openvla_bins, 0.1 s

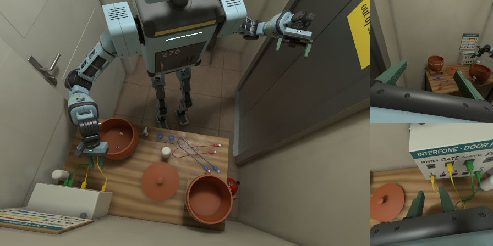R -400 197 845, -6 88 48, -100 -3 -7, 34. L 478 -316 832, -40 86 -30, -91 -33 27, 110. Base. Camera 1103, 7 -37 -93

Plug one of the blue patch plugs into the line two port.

146 125 132 128 126 121 78 128 128 128 128 128 128 255 128 128 128
